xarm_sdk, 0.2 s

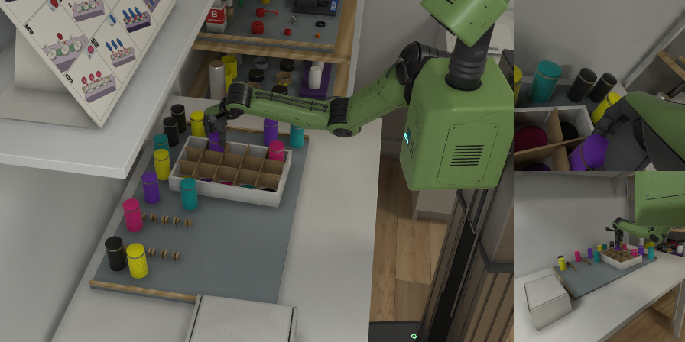R 546 -462 101, 1 0 -100, 50 -86 1, 38, tips 15 18 124, 24 71 126, 6 70 125, -10 43 56. Base. Camera 496 1047 1293, -3 -75 -66, -100 4 0
arm.set_servo_cartesian([546.4, -461.9, 101.3, 179.7, -0.7, 30.1])
arm.set_gripper_position(337)
arm.move_thumb(14.8, 17.6, 124.3)
arm.move_index(23.9, 71.0, 125.8)
arm.move_middle(6.1, 70.2, 125.0)
arm.move_ring(-10.0, 43.0, 56.1)
base.move(0.0, 0.0, 0.0)

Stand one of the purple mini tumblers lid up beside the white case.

arm.set_servo_cartesian([546.5, -461.7, 102.3, 179.7, -0.7, 30.2])
arm.set_gripper_position(388)
arm.move_thumb(14.8, 14.0, 124.4)
arm.move_index(24.1, 74.5, 125.9)
arm.move_middle(6.1, 73.8, 125.1)
arm.move_ring(-9.9, 41.8, 56.1)
